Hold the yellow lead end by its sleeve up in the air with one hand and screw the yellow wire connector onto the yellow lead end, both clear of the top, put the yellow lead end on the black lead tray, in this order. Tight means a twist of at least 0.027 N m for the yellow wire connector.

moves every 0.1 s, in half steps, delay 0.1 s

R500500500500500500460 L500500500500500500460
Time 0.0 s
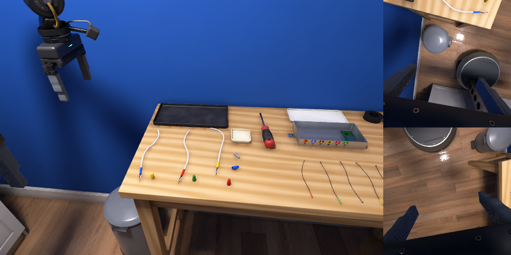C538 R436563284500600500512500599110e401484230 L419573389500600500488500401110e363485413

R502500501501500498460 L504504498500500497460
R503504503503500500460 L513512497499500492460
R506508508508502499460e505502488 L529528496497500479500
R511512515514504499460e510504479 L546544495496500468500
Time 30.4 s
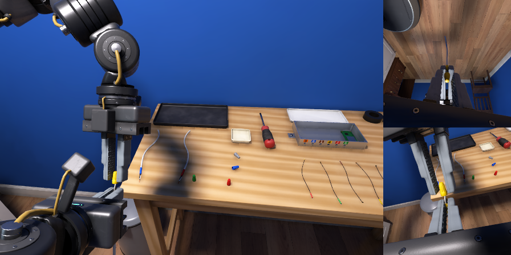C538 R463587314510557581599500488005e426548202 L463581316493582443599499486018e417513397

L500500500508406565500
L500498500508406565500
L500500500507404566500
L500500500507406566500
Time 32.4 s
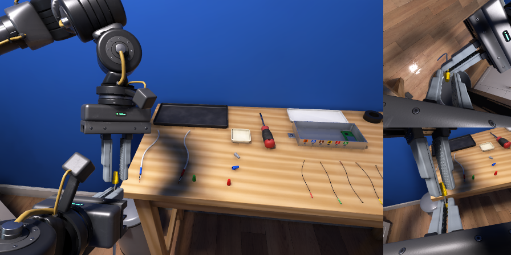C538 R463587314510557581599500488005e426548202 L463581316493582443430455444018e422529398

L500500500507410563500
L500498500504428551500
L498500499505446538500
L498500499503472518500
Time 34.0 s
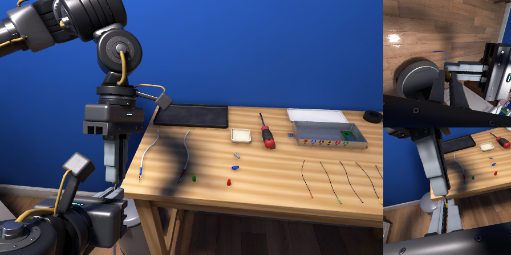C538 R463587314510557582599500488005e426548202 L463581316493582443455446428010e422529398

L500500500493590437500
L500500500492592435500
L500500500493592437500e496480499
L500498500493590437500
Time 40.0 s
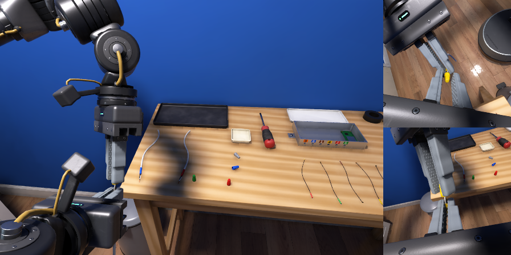C538 R463587314510557581599500488005e426548202 L463581316493582443423532555017e420523398

L502500501507410563500
L500500500508408565500
L498500499508408565500e504508498
L498500499508410565500
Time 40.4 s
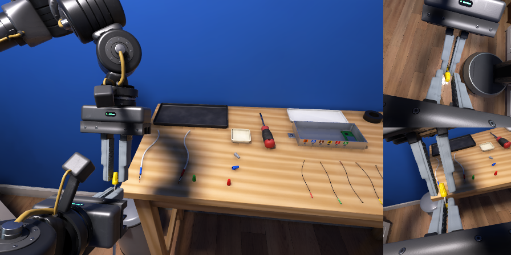C538 R463587314510557581599500488005e426548202 L463581316493582443401489496017e421526398

L498500499507410563500
L500500500507408563500
L500500500507408563500
L500500500507410563500e503506497
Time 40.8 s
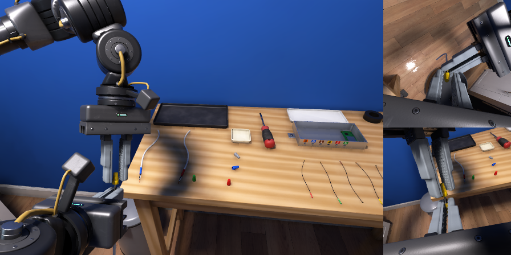C538 R463587314510557581599500488005e426548202 L463581316493582443436453440017e422530398

L498500499508412562500
L498498499506426552500
L500500500503444539500
L500500500502468523500
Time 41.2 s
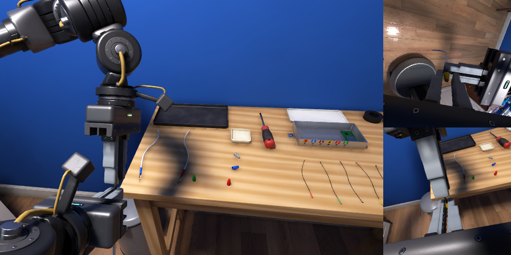C538 R463587314510557581599500488005e426548202 L463581316493582443495442418017e422531398

L500500500502486510500
hold
L500500500500500500490
hold
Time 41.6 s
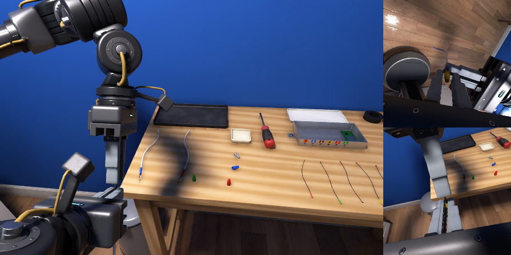C538 R463587314510557581599500488005e426548202 L463581316493582443503443418017e423531398

hold
hold
L498498499501502498500
L498498499499514489500
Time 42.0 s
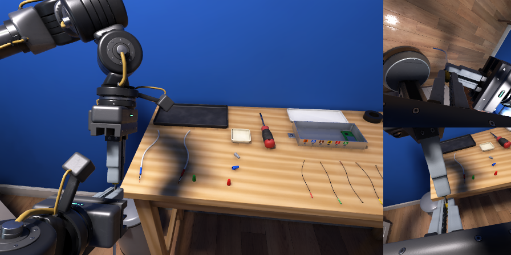C538 R463587314510557581599500488005e426548202 L463581316493582443502443418010e423531398

L498498499497532479500
L500500500495556462500
L500500500494576448500
L500500500492588438500
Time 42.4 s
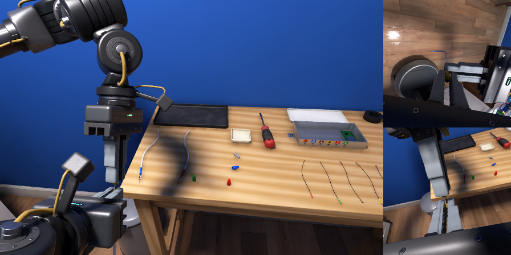C538 R463587314510557581599500488005e426548201 L463581316493582443460446426010e422530398

L498500499493590437500e493484505
L498500499493590437500
L500498500493590437500
L500498500493592437500
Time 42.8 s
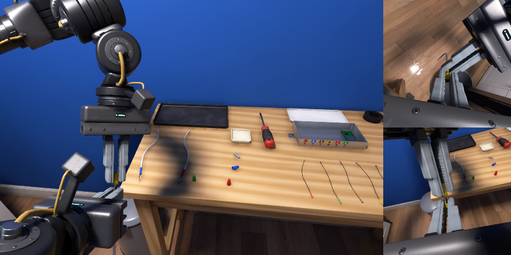C538 R463587314510557582599500488005e426548201 L463581316493582443407474473010e421527398

L500500500493592437500e494480500
L498500499493592437500
L498500499493592437500
L498500499493590437500
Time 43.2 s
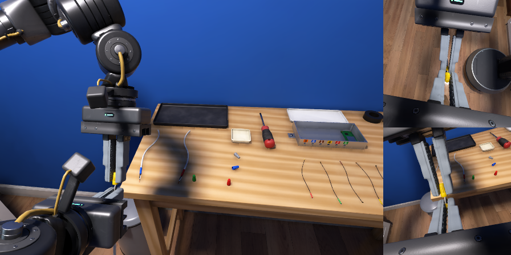C538 R463587314510557581599500488005e426548201 L463581316493582443408517536010e421524398

L500500500492592435500
L500500500492590438500
L500500500492592438500e496482499
L500498500493592437500
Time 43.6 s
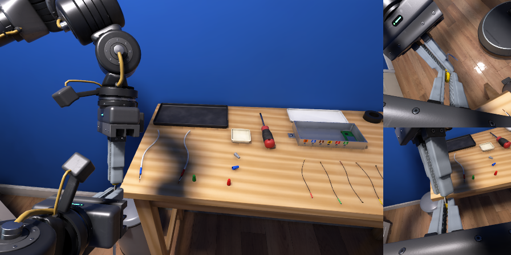C538 R463587314510557581599500488005e426548201 L463581316493582443463551578010e420522398

L498498499492592435500
L498500499492590435500
L500500500492590438500
L500500500493592437500e495478496
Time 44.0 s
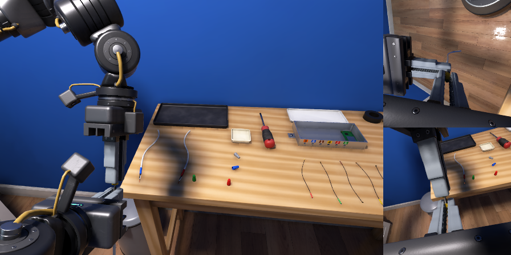C538 R463587314510557581599500488005e426548201 L463581316493582443548553570010e419519398

L500500500493590437500
L498500499492592435500
L498500499492590438500
L500500500492590438500
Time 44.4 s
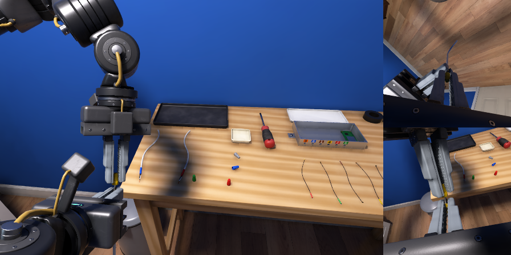C538 R463587314510557581599500488005e426548202 L463581316493582443593527527010e418515397

L500498500493592437500e495478493
L500500500492592435500
L498498499493590437500
L498500499493590437500
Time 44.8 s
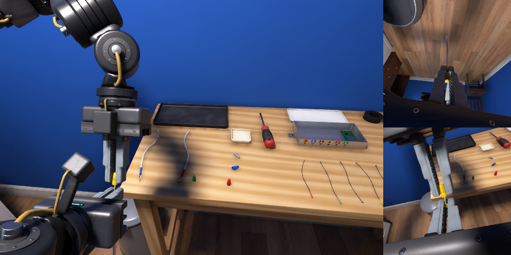C538 R463587314510557582599500488005e426548202 L463581315493582443592483464010e417512396

L500500500492590438500
L500500500493576450500e496482492
L500500500497558461500
L498498499498532477500
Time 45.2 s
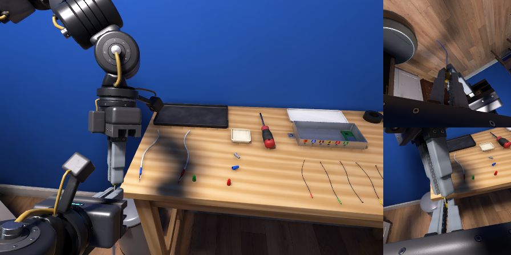C538 R463587314510557581599500488005e426548202 L463581315493582443546452425010e416508395

hold
hold
L500500500500500500500
hold
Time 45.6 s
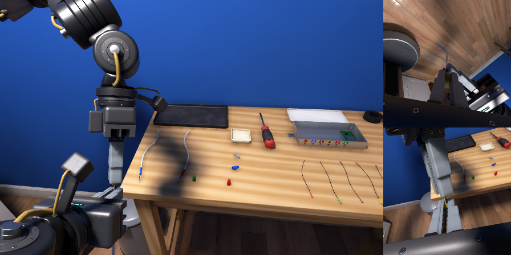C538 R463587314510557582599500488005e426548201 L463581316493582443543451424010e416508395

hold
hold
hold
hold
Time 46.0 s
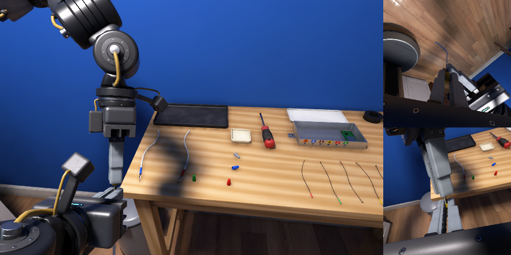C538 R463587314510557581599500488005e426548201 L463581315493582443543451424010e416508395

L500500500500500500507
hold
hold
hold
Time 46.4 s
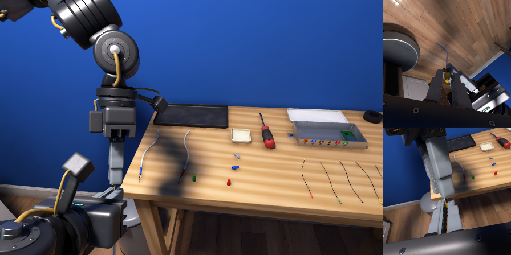C538 R463587314510557581599500488005e426548202 L463581315493582443543451424017e416508395

L500498500500494503500
L500498500501480514500
L498500499502460528500
L500500500505436546500
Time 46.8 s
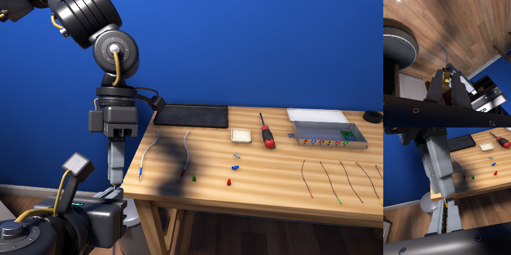C538 R463587314510557581599500488005e426548202 L463581315493582443557456431017e417509395

L500500500506418558500
L500500500508410562500
L497502500508410562500
L498500499507408563500e503512503
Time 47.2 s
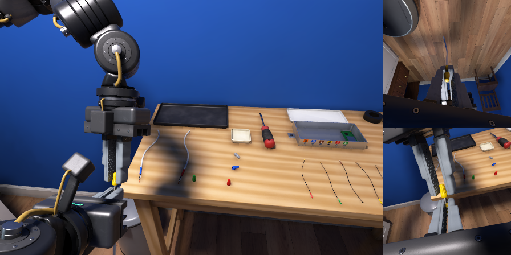C538 R463587314510557581599500488005e426548202 L463581315493582443599498485017e417513396

L500500500507408563500
L500498500508408565500
L500500500508410565500
L500500500507408563500
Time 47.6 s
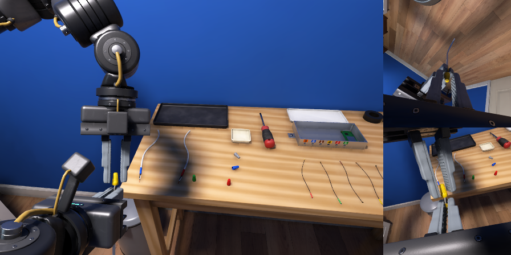C538 R463587314510557581599500488005e426548202 L463581316493582443585535540017e418516397

L500500500507408563500
L498500499508410562500
L498498499508408565500e504508498
L498500499508408565500
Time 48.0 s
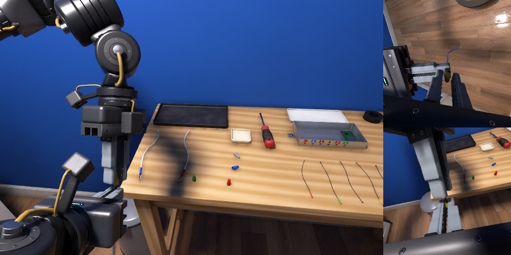C538 R463587314510557581599500488005e426548202 L463581316493582443523557579017e419519398

L500498500508408565500
L500500500507408563500
L500500500508408562500
L500500500508408565500
